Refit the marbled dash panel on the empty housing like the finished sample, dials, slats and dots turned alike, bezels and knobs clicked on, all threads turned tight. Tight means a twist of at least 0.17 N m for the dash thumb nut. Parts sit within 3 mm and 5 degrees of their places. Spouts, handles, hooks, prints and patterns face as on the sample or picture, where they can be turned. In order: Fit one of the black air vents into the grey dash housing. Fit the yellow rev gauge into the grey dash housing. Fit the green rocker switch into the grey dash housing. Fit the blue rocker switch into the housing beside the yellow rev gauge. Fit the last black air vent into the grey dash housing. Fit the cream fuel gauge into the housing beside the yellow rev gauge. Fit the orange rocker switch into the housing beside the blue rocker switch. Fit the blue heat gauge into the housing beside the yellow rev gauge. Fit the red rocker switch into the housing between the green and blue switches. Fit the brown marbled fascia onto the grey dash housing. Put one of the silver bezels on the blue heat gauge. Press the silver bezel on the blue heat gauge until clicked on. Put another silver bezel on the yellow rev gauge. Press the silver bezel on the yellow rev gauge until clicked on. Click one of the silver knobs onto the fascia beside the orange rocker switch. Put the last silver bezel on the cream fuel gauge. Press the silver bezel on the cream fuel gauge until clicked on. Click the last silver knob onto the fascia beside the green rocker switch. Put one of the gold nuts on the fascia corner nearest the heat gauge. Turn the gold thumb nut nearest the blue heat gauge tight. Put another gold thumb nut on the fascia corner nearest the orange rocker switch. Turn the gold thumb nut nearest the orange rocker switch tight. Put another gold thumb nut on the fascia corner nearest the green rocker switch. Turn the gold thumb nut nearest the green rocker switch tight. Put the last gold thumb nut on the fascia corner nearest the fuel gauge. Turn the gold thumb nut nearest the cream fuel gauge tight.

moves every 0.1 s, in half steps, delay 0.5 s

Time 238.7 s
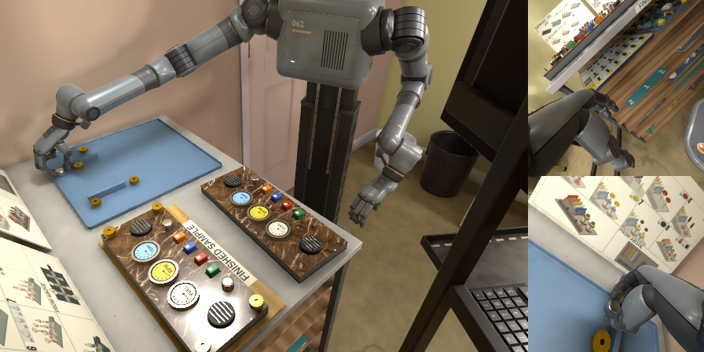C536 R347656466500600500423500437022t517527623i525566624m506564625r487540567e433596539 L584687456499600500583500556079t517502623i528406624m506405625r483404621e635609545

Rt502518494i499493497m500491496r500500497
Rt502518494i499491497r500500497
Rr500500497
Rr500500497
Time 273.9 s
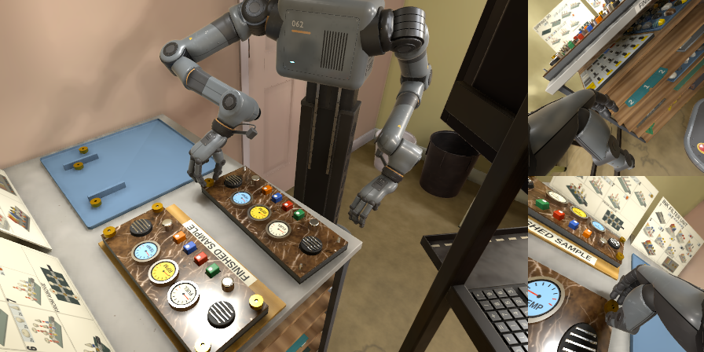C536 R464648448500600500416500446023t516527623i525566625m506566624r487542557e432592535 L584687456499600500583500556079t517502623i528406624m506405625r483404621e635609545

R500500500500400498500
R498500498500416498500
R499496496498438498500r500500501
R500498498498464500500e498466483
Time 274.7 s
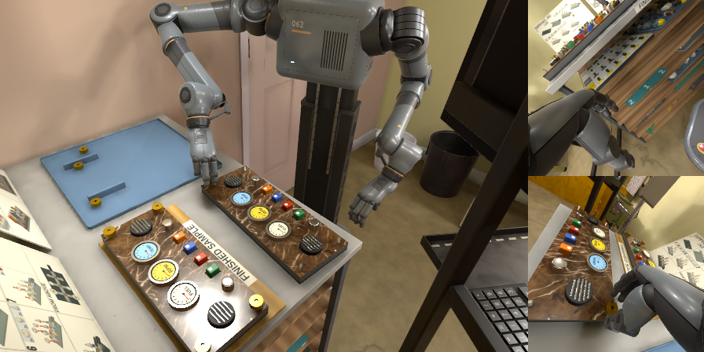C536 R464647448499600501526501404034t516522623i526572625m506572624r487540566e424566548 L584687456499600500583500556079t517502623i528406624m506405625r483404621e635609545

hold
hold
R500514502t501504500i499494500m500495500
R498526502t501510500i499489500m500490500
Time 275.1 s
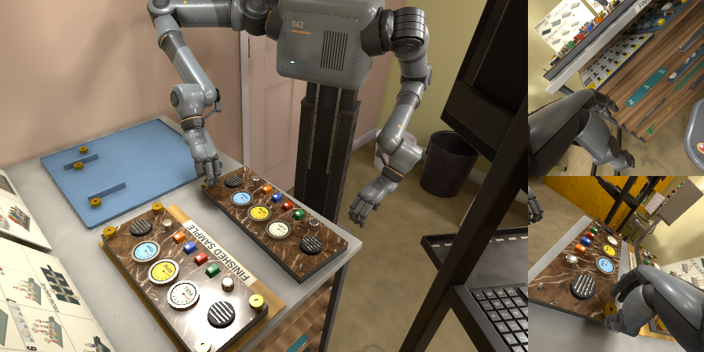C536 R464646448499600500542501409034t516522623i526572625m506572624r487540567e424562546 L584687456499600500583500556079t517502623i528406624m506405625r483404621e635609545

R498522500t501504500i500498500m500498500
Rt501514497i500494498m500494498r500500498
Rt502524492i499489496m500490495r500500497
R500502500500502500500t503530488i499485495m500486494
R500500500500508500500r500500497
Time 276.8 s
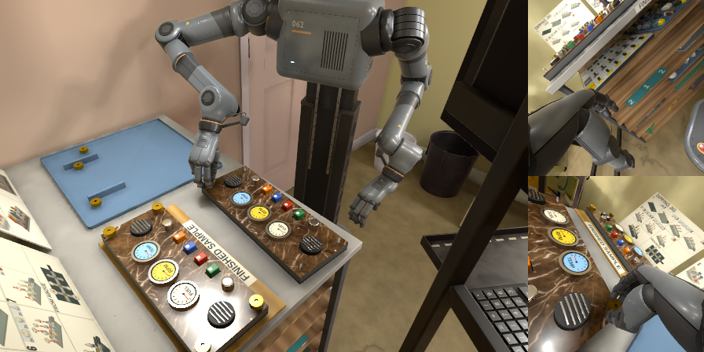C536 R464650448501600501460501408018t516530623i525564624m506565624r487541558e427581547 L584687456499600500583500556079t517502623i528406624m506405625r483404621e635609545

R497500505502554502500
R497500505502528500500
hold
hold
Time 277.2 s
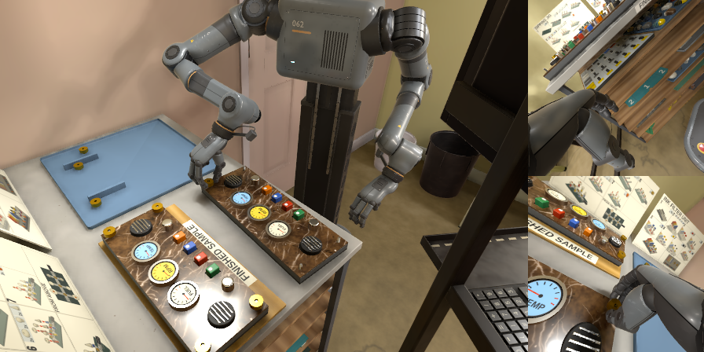C536 R464650447501600500410501456018t517530623i525564624m506565624r487542557e433595535 L584687456499600500583500556079t517502623i528406624m506405625r483404621e635609545

R500500502500500500500t502522492i499490497m500490496r500501499
R500498500t501508498i500497499m500496499r500501500
R500494500t500499500i500501500m500501500r500499500
R500488500500496500500t500499500i500501500m500501500r500499501
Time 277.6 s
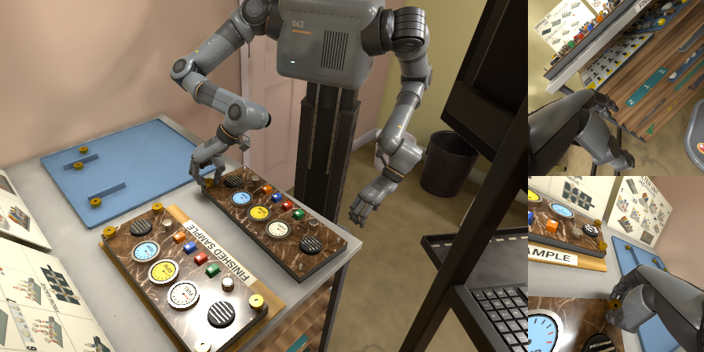C536 R464650447501600500401501488018t517530623i525564624m506565624r487542557e440603527 L584687456499600501583500556079t517502623i528406624m506405625r483404621e635609545

R500480500500488500500t500499500i500501500m500502500
R502478500500476500500t500499500i500502500m500502500e479476512
R502488500500444500500t500494500i501506500m500505500r500500502e462456534
R500496500500410502500r500499505e450436561
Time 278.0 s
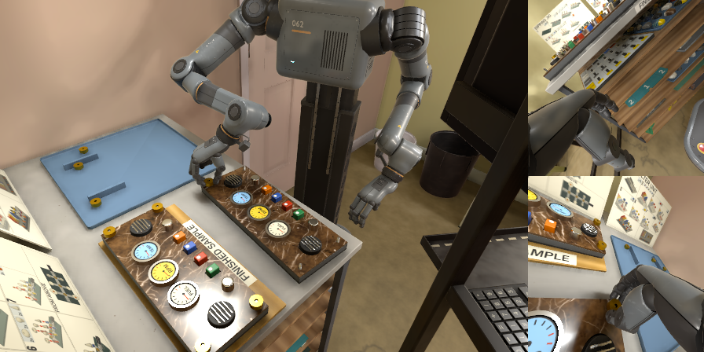C536 R464650447501600500401501489020t517529623i525565624m506565624r486543557e441603527 L584687456499600500583500556079t517502623i528406624m506405625r483404621e635609545

R500498502500396502500r500499505
R499500504500392500500r500499506
R502500502500392498500m500501500
R502500502500392498500r500500503e476418554 L502500500
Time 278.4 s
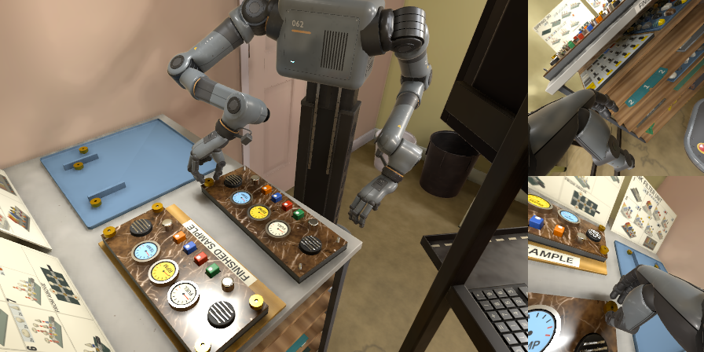C536 R464647447501600500403501475024t517527623i525567624m506568624r487542557e438601528 L584687456499600500583500556079t517502623i528406624m506405625r483404621e635609545

R502500500500396500500r500500502
R500500500498400500500
R498500500498416498500
R498498500498436498500
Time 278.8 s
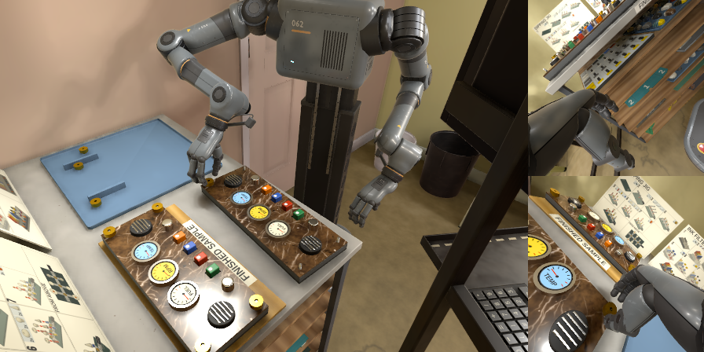C536 R464647448499600501447501415033t517522623i526572624m506571624r487540564e429587542 L584687456499600500583500556079t517502623i528406624m506405625r483404621e635609545

R500498500500462498500
R500498500500484500500
R500500500500496500500
hold
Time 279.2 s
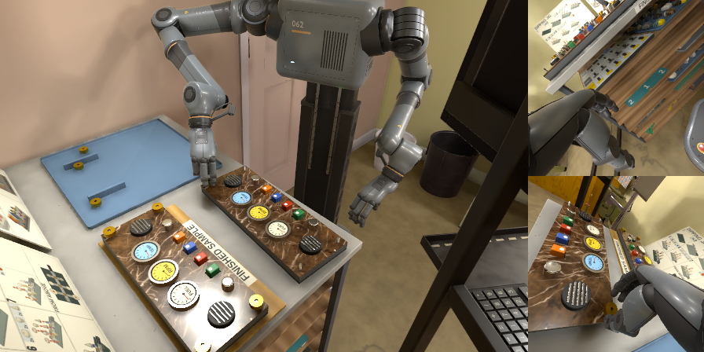C536 R464647448499600501519501402034t517522623i526572624m506572624r487540566e425571549 L584687456499600500583500556079t517502623i528406624m506405625r483404621e635609545

R500500500
hold
hold
R500514502t500503500i500497500m500496500
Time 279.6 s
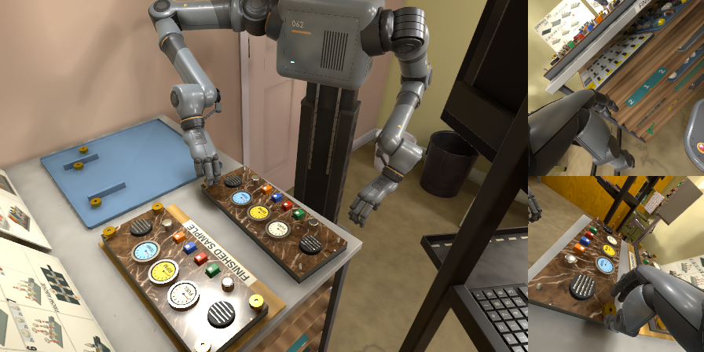C536 R464646448499600500542501409034t517522623i526572624m506572624r487540567e424565547 L584687456499600500583500556079t517502623i528406624m506405625r483404621e635609545

R499526506t500509500i499491500m500490500
R499522506t500503500i500499500m500499500
Rt501513497i500495499m500495498r500500498
Rt502522493i499491497m500491496r500500497
Rt502525491i499488496m500487495
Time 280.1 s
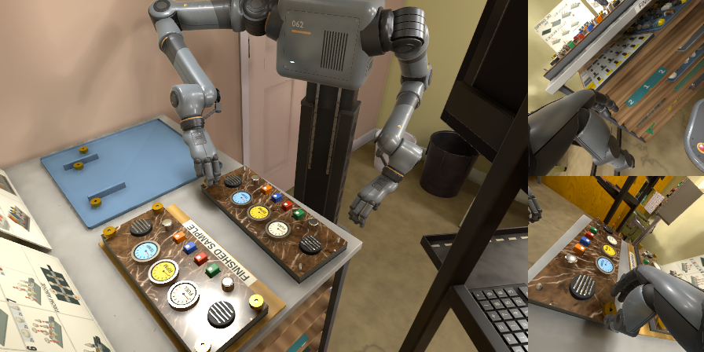C536 R464647448499600500542501409034t517522623i526572624m506572624r487540567e424565547 L584687456499600500583500556079t517502623i528406624m506405625r483404621e635609545

R500500498500506500500t502518494i499492498m500490497r500500497
R500500498500518500500t502518494i499492498r500500497
R500500498500538500500t502520494i499491498m500490497
R500500498500558500500t503523492i499489497m500488496r500500497e505536515
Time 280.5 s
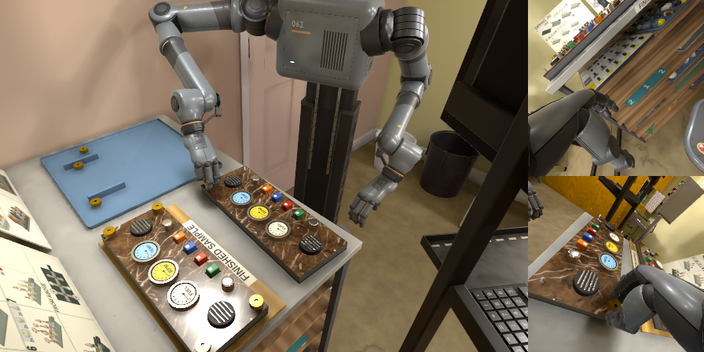C536 R464650449499600501542501409021t517529623i525566624m506567624r487540566e424566547 L584687456500600500583500556079t517502623i528406624m506405625r483404621e635609545

R500500498500576500500t502520493i499491497m500490496
R500500498498588500500t503523492i499489497m500488495r500501497
R498500498498594500500t503526490i499488496m500487494
R498500498500596500500t503527489i499487496m500486494r500501498
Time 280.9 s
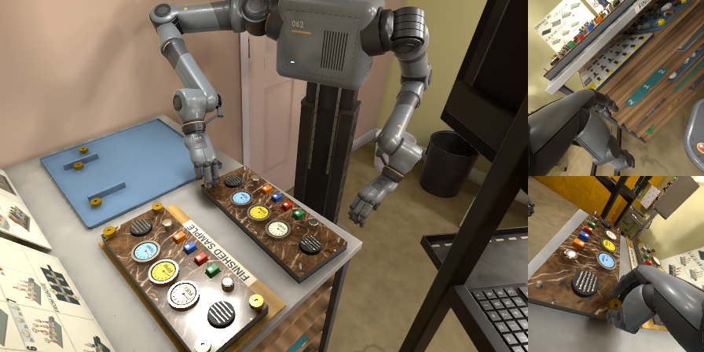C536 R464650449500600501533501406019t517530622i525565624m506566624r487540562e424568548 L584687456499600500583500556079t517502623i528406624m506405625r483404621e635609545

R498500498500596500500r500501499e526570448
R496500499500594500500r500501499
R496500499502594500500r500501499
R496500501502590500500e545560436 L498500500
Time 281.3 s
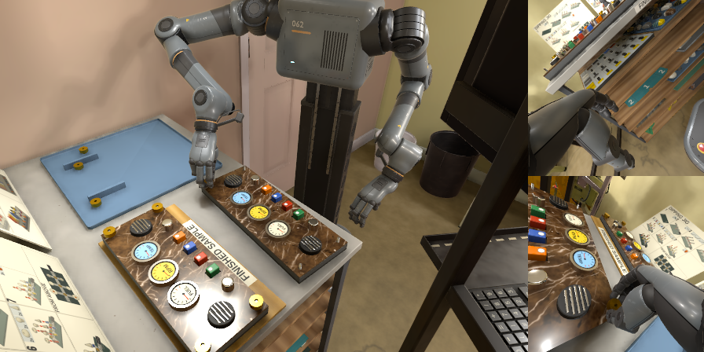C536 R464650449500600501476501403018t517531623i525565624m506566624r487541559e426578550 L584687456499600500583500556079t517502623i528406624m506405625r483404621e635609545

R497500503502574500500
R497500503502554500500
R497500505502528500500
hold
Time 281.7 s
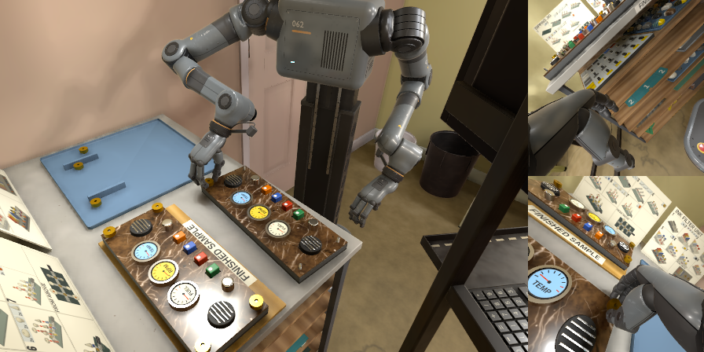C536 R464650448501600500419501441018t517531623i525564624m506565624r487542557e432594540 L584687456499600500583500556079t517502623i528406624m506405625r483404621e635609545

hold
R497500503500500500500
hold
hold
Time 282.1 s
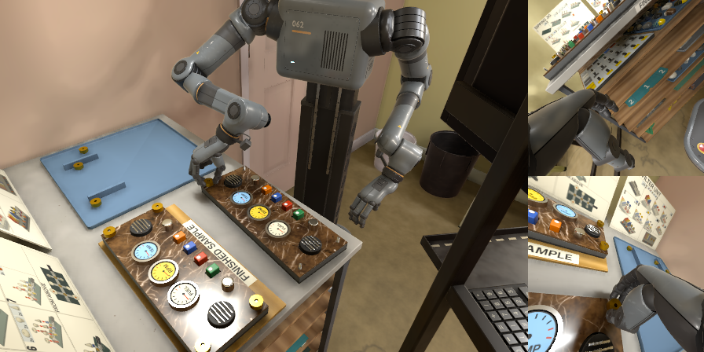C536 R464650448501600500401501487018t517531623i525565624m506565624r486543556e441605529 L584687456499600501583500556079t517502623i528406624m506405625r483404621e635609545

R500500502t502521493i499490497m500490496
R500498502t501507498i500497499m500496499
R500494502t500499500i500501500m500501500
R500488502500496500500t500499500i500501500m500501500
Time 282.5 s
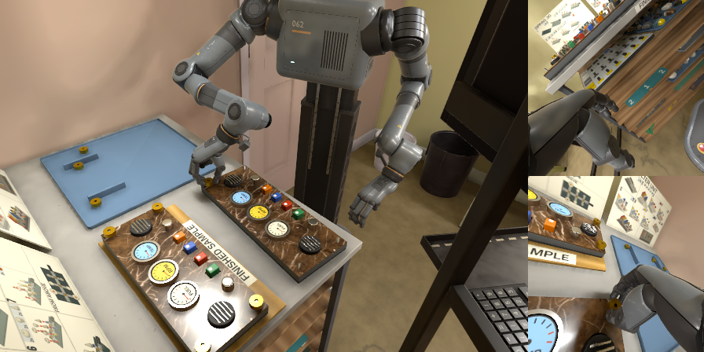C536 R464650448501600500401501489018t517531623i525564624m506565624r486543556e442606529 L584687456499600500583500556079t517502623i528406624m506405625r483404621e635609545

R500480500500488500500t500499500i500501500m500502500
R502478500500476500500t500499500i500502500m500502500
R502488500500442500500t500494500i500505500m500505500r500499502e461456536
R500496500500408502500m500503500r500499505e445432564
R500500502500390500500t499495500m500502500r500499505
R501500504500388500500m500501500r500499506
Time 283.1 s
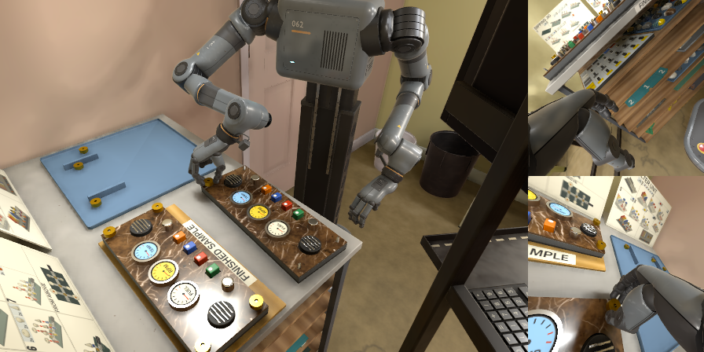C536 R464650448501600500401501488022t517528623i525567624m506567624r486543556e441605529 L584687456500600501583500556079t517502623i528406624m506405625r483404621e635609545

R502500502500388500500r500499505e464412568
R504500501500388500500i500501500r500499504 L502500500
R502500500500394498500
R500500502500402498500r500500501
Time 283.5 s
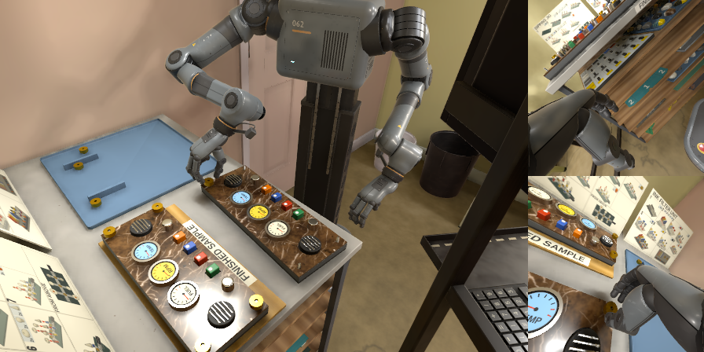C536 R464647448500600501414500450030t517524623i526570624m506571624r487542558e434597536 L584687456499600501583500556079t517502623i528406624m506405625r483404621e635609545

R498500502498412498500r500500501
R498498500498424498500e492432470
R498498500500432500500
R497498497500434500500
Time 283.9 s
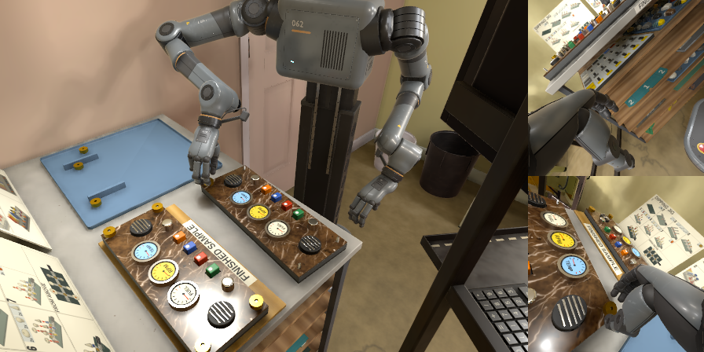C536 R464647448499600502478501402033t517522623i526571624m506572624r487540565e426579549 L584687456499600500583500556079t517502623i528406624m506405625r483404621e635609545

R500500500500430498500
R500498500500428498500
R500498500500424500500
R500500500502408500500e510530437
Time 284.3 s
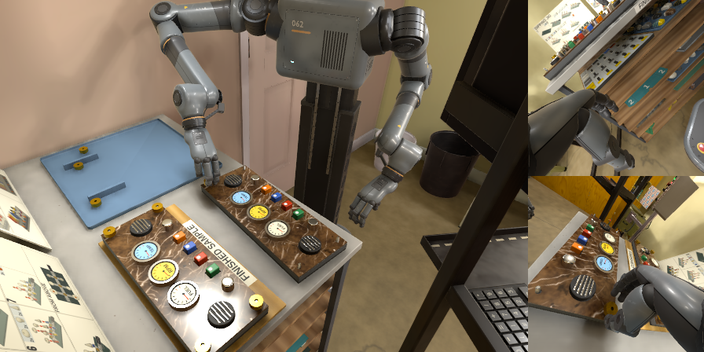C536 R464647449499600501542501409034t517522623i526572624m506572624r487540567e424565548 L584687456500600500583500556079t517502623i528406624m506405625r483404621e635609545

R500500500502394500500
R500500498502390500500e524528411
R500502498502390500500
R498500500502388500500
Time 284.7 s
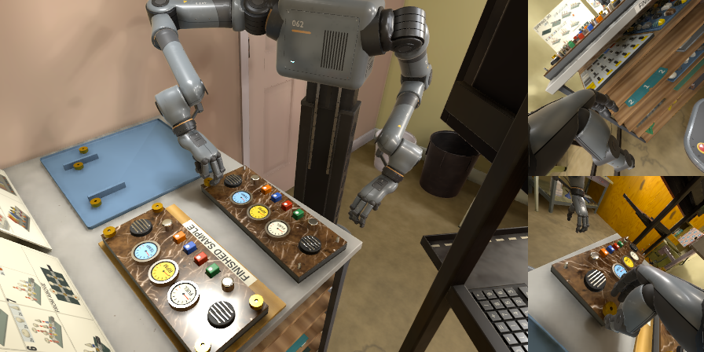C536 R464647449499600500581501441034t517522623i526572624m506572624r487540567e424562539 L584687456499600500583500556079t517502623i528406624m506405625r483404621e635609545

R498500500502388502500e538508422
R498500500500390502500
R498500500500390502500
R498502500501388504500e531498452
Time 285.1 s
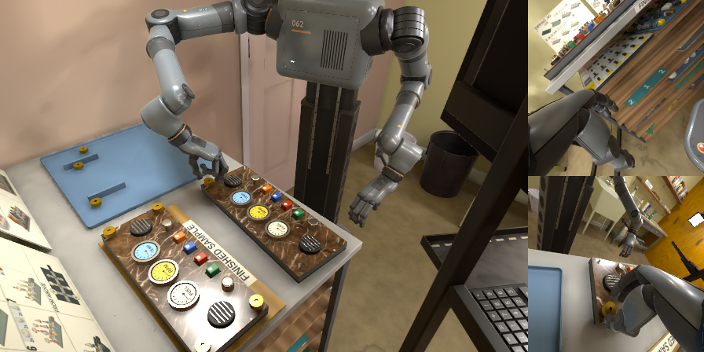C536 R464647449499600499599501511034t517522623i526572624m506572624r487540567e427568524 L584687456500600500583500556079t517502623i528406624m506405625r483404621e635609545

R500502498501388504500e525480461
R500500498499388504500e517464469
R500500498499396504500e511456480
R500500498500418502500e507458485
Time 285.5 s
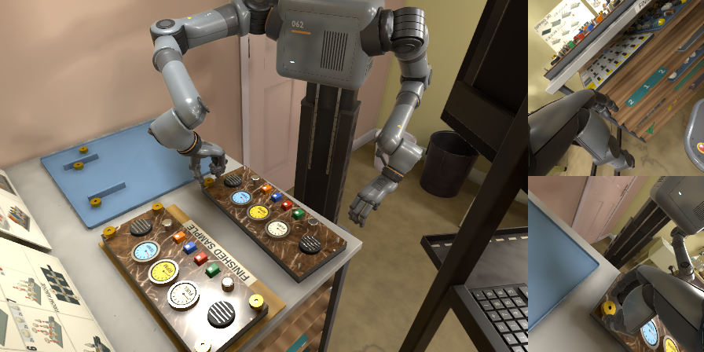C536 R463646448501600499560500580034t517522623i526572624m506572624r487540567e435571508 L584687456500600500583500556079t517502623i528406624m506405625r483404621e635609545

R500500500500444500500
R498500500500472500500
R498500500500490502500
R500500500
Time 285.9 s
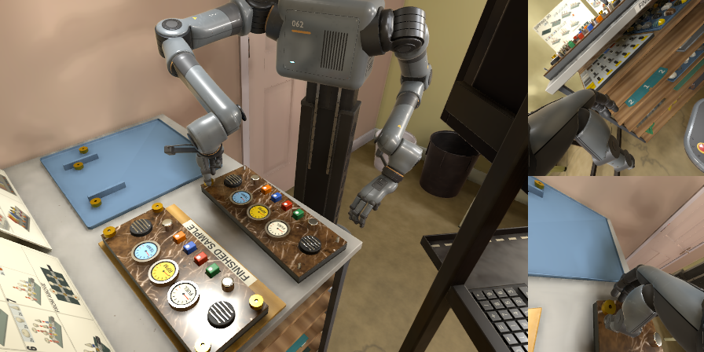C536 R463647448501600500481501598034t517522623i526572624m506572624r487540567e440567500 L584687456500600500583500556079t517502623i528406624m506405625r483404621e635609545

R502500500500500500500
hold
hold
hold
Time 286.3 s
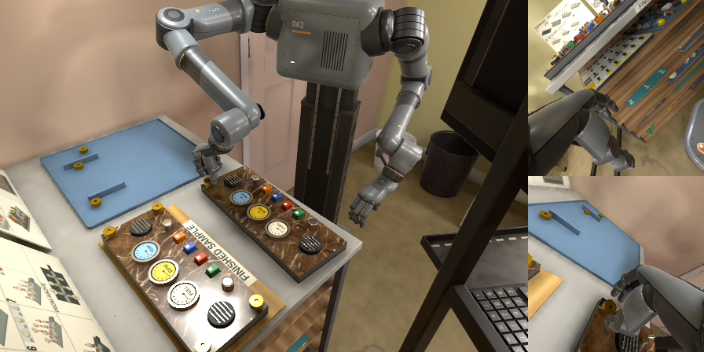C536 R463647448501600500441501581034t517522623i526572624m506572624r487540567e440561498 L584687456499600500583500556079t517502623i528406624m506405625r483404621e635609545

R500514502t500502500i500497500m500497500
R501524504t500508500i499492500m500491500
R502520502t500501500i500499500m500499500
Rt501511498i500495499m500495498r500500498
Rt500501500i500501500m500497500r500500501
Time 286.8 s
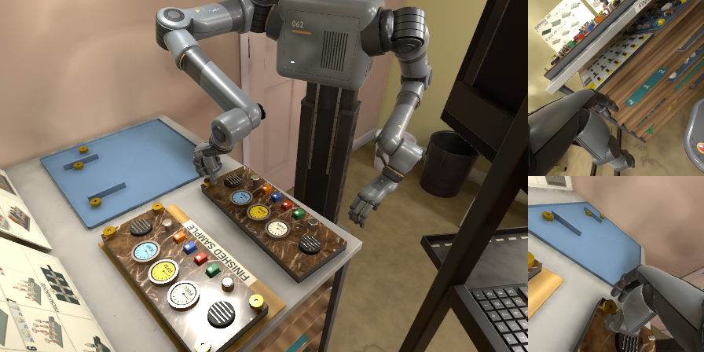C536 R463647448501600500440500580034t517522623i526572624m506572624r487540567e440561498 L584687456499600500583500556079t517502623i528406624m506405625r483404621e635609545

Rt500502501i500502501r500500501
R500500502500508500500t500496501m500497501r500500501
R500500502500518500500t501507498i500496499m500498499r500500499
R500500500500538500500t502515496i499492498m500495498r500500497
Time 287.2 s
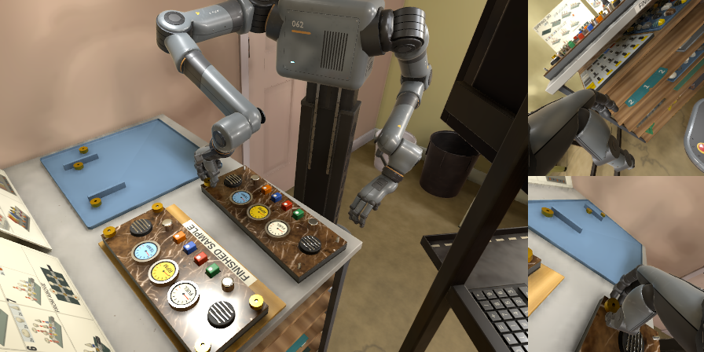C536 R463650449500600500440500580024t517527623i525567624m506566624r487540567e441563498 L584687456499600500583500556079t517502623i528406624m506405625r483404621e635609545

R500500500500558500500t501513496
R498500502500582500500t502513497m500495498r500500497e497508505
R497500503500600500500t502515495i499493498m500494497r500500497
R497500503500608498500t503519494i499491498m500493497r500500497
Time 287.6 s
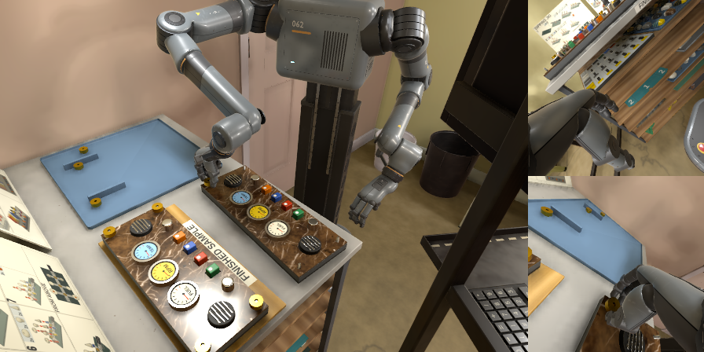C536 R463650449500600500442500581023t517527624i526569625m506564624r487540567e441564498 L584687456499600500583500556079t517502623i528406624m506405625r483404621e635609545

R497500505500610498500t503522492i499490497m500492496r500500497e476504534
R496500507500610498500t504525491i499489497m500491496r500500497
R499500506500610500500t505528489i499488496m500490495
R501498506500610500500r500501497e461490565
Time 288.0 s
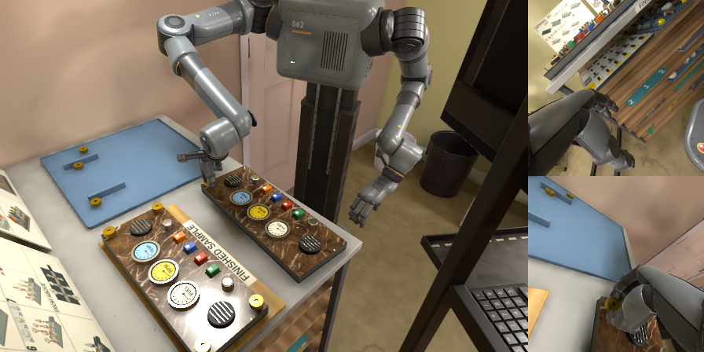C536 R464650448500600499479501598019t516529623i525566624m506562624r487540564e441566498 L584687456499600500583500556079t517502623i528406624m506405625r483404621e635609545

R501498506500610498500t505530488i499485495m500487495
R501498504498610498500t505529489e464478580
R502498502498610500500r500501499
R503498503500610500500
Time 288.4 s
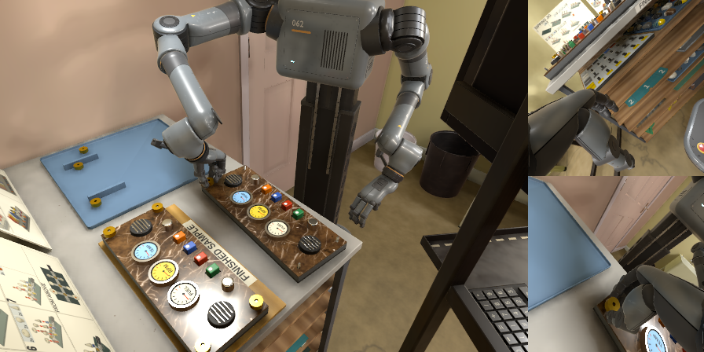C536 R464651449500600499556501583017t516530623i525565624m506562623r487540560e436567504 L584687456500600501583500556079t517502623i528406624m506405625r483404621e635608545

R503500503500606500500e485458568
R506500501498584500500t505527490i499486496m500489495r500501500
R508498502496558499500
R508498502498530498500
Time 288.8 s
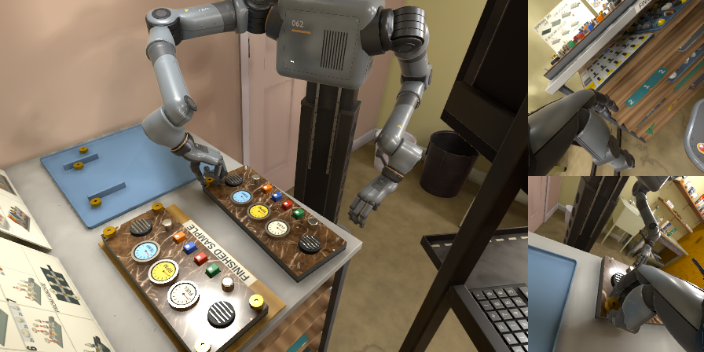C536 R463651449499600500599501515016t516530623i525566624m506561623r487541557e429564520 L584687456499600501583500556079t517502623i528406624m506405625r483404621e635609545

Rt505526490i499488496m500491496
Rt505525491
hold
Rt504519494i499491497m500494497
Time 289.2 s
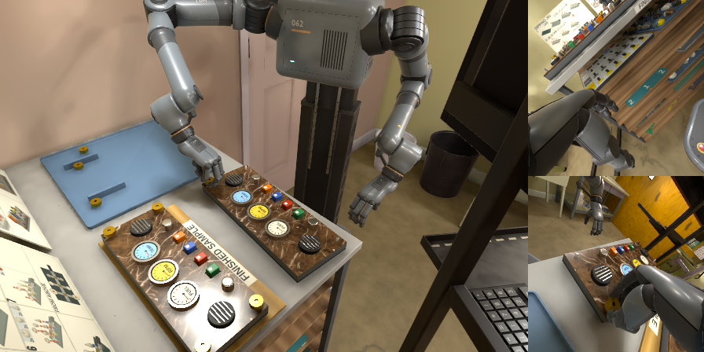C536 R463651449498600501583502445017t516530623i525565624m506561623r487542557e425557534 L584687456500600500583500556079t517502623i528406624m506405625r483404621e635609545

R504500501t501507498i500497499m500498499
R502498502t499500500i500501500m500501500
R500494502t500499500i500501500m500501500
R500488502498498502500t500499500i500502500m500501500
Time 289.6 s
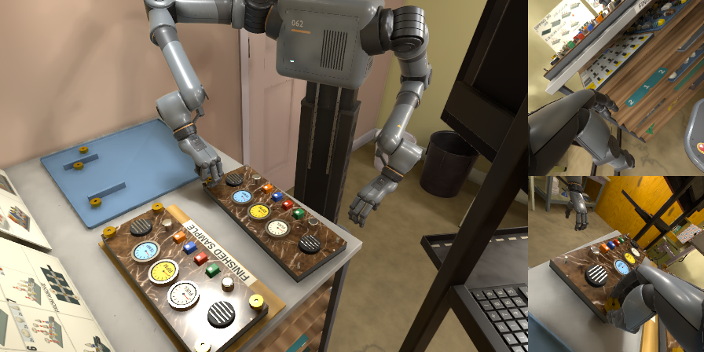C536 R463651450500600501575501434017t516530623i525565624m506561623r486543557e425555536 L584687456500600500583500556079t517502623i528406624m506405625r483404621e635609545

R500482502498490502500t500498500i500502500m500502500
R498478502500476500500t500494500i501505500m500507500r500499501
R498486502502446500500t501494500i500505500m500508500r500499505
R500496500502416500500i500503500r500499505e507528448 L498500498
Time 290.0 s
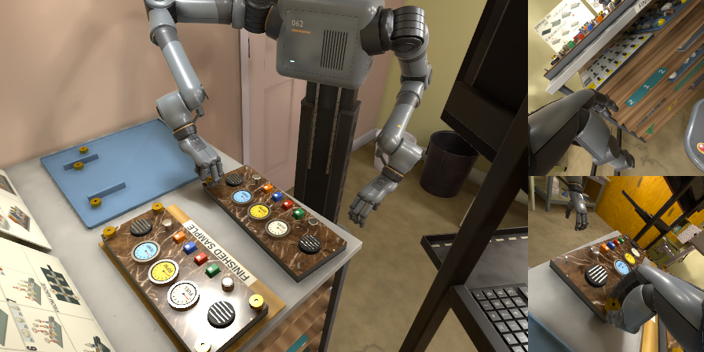C536 R463651450500600501575501434019t516528623i525566624m506562624r486543557e425555536 L584687456500600500583500556079t517502623i528406624m506405625r483404621e635609545

R500500498500400500500r500499505
R501500496500396498500r500499505
R500500498502398500500r500499504e527528416 L502500500
R500500500502398500500r500499503
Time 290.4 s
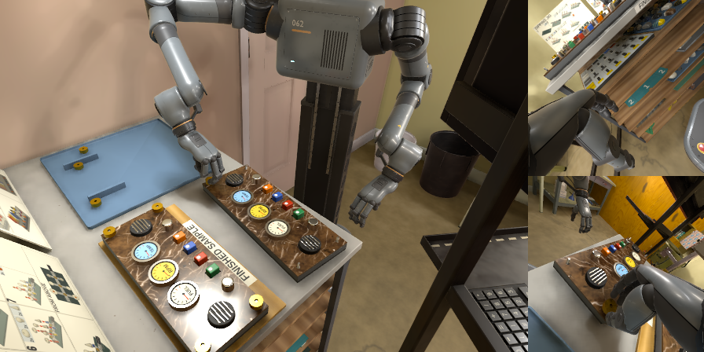C536 R463647450499600500580501441025t516525623i526569624m506565624r486543557e425554536 L584687456499600500583500556079t517502623i528406624m506405625r483404621e635609545

R500500500500398502500m500501501e533514427
R500502500500398502500r500500501
R498500498502398502500e533504442
R498500498502398502500
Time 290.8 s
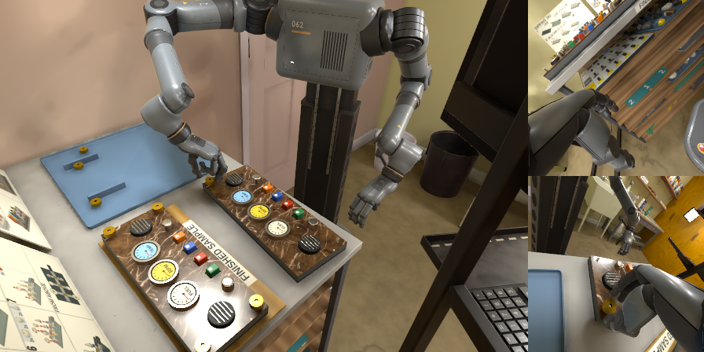C536 R463647450500600499600500505034t516521623i526572624m506571624r487541563e427562524 L584687456500600500583500556079t517502623i528406624m506405625r483404621e635609545

R498500498499398504500e528494459
R500500498499398504500
R500500500500398502500
R500502500500402502500e506488491
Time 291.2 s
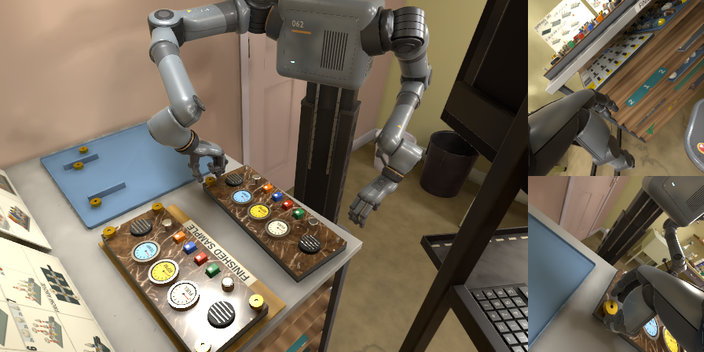C536 R463647450501600499570501572035t516521623i526572624m506572625r487540566e433565509 L584687456499600500583500556079t517502623i528406624m506405625r483404621e635609545

R500500498500420502500
R500500498500442502500
R500500500500466502500
R500500500
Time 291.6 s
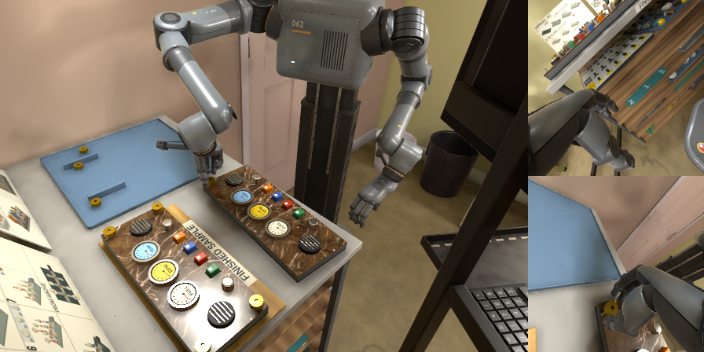C536 R463646449501600499502501600035t516521623i526572624m506572625r487540567e439564500 L584687456500600500583500556079t517502623i528406624m506405625r483404621e635609545

R500500500500498500500
hold
R500500500500500500500
hold
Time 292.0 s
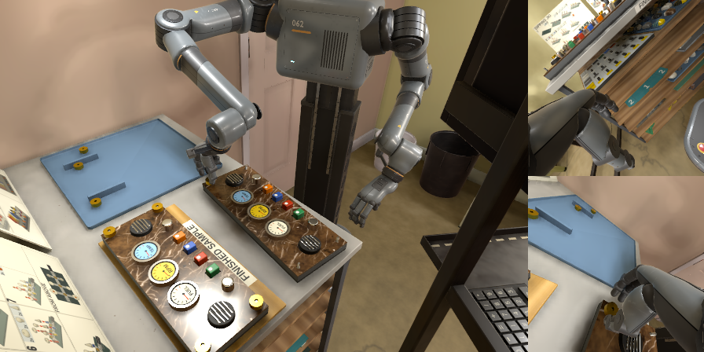C536 R463647449501600500445501584035t516521623i526572624m506572625r487540567e440562499 L584687456499600500583500556079t517502623i528406624m506405625r483404621e635609545

hold
R505514503t500505501i500496501m500494500
R511526507t500511501i499490501m500489500
R507522506t500503500i500499500m500498499
Rt501514496i499493498m500493497r500500498
Rt503525491i499488496m500489495r500500497
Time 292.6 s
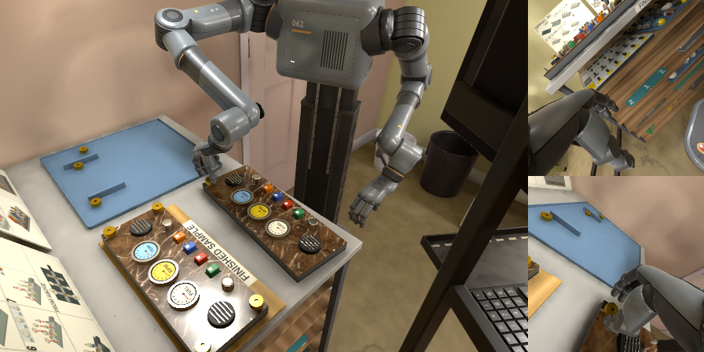C536 R463647449501600500440500580035t516521623i526572624m506572625r487540567e440562499 L584687456499600500583500556079t517502623i528406624m506405625r483404621e635609545

Rt504532488i499484495m500484494
R500500502500508500500r500500497
R500500502500518500500i499485495r500500497
R500500502500538500500r500500497
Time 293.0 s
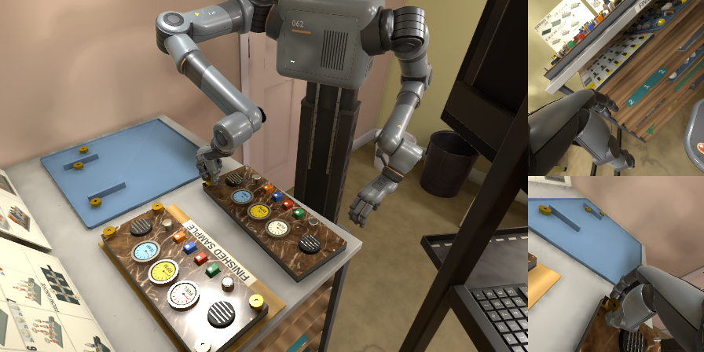C536 R464650450501600500440500580024t516527624i525568625m506566624r487540567e440564499 L584687456499600500583500556079t517502623i528406624m506405625r483404621e635609545

R500500502500558500500t504530488r500500497e503506497
R500500502500582500500m500487495r500500497
R499500504500600498500t505529488i499486496m500488495
R501500504500608498500t505528489i499487496r500501498e482508525
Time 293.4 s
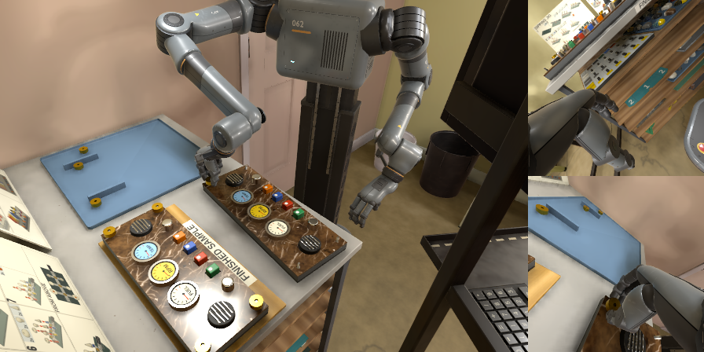C536 R464650450500600500443500582018t516530623i525565624m506563623r487540563e440564499 L584687456499600500583500556079t517502623i528406624m506405625r483404621e635609545

R501500504500608500500
R501500504500608500500t505527490m500488495r500501499
R501500504500610498500t505526490i499488496m500489495r500501499e464494560
R501500504500610498500r500501499
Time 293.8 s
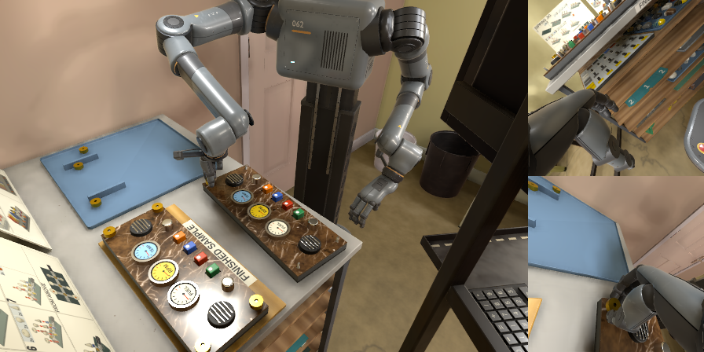C536 R464650450500600499490501599018t515530623i525565624m506563624r487540559e440566499 L584687456499600500583500556079t517502623i528406624m506405625r483404621e635609545

R502500502498610500500t505525491r500501499e462482578
R503500503498610500500m500489496
R503500503498610500500e472474582
R503500503500608500500
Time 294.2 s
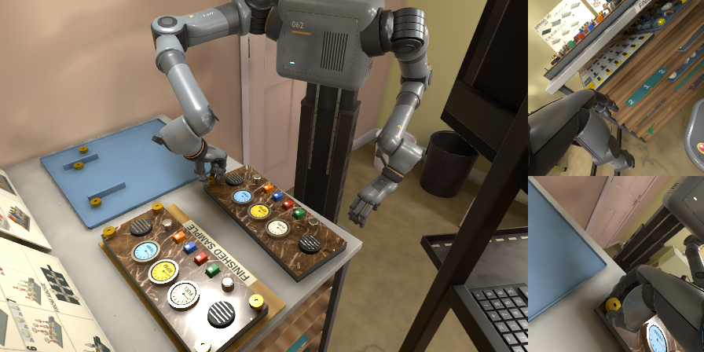C536 R464650450499600499565501576018t516530623i525565624m506563624r487541557e436568506 L584687456499600501583500556079t517502623i528406624m506405625r483404621e635609545

R503500503498604500500e485460568
R504500501498584498500
R506500501498558498500
R506500501498528500500
